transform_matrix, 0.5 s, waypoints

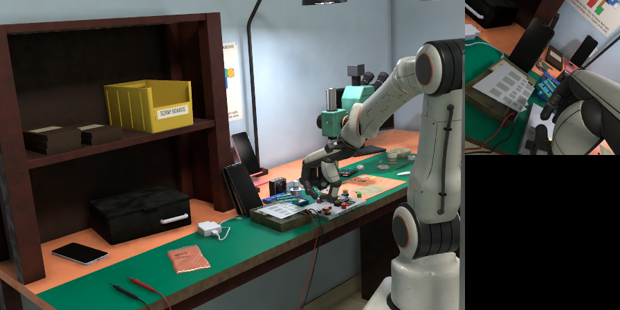R 416 -262 49, 8 -3 -100, 92 -38 9, 1, tips 24 50 154, 25 83 157, 9 61 106, -14 57 94, -30 55 84. Camera -201 1183 560, 52 -83 -22, -86 -51 -8
matrix: 0.381 0.921 0.082 0.416 0.924 -0.380 -0.029 -0.262 0.005 0.087 -0.996 0.049; gripper: 0.001; thumb: 0.024 0.050 0.154; index: 0.025 0.083 0.157; middle: 0.009 0.061 0.106; ring: -0.014 0.057 0.094; little: -0.030 0.055 0.084

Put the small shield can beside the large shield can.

matrix: 0.381 0.921 0.081 0.416 0.925 -0.379 -0.034 -0.262 0.000 0.088 -0.996 0.020; gripper: 0.000; index: 0.025 0.084 0.157; middle: 0.009 0.062 0.106; little: -0.030 0.055 0.085
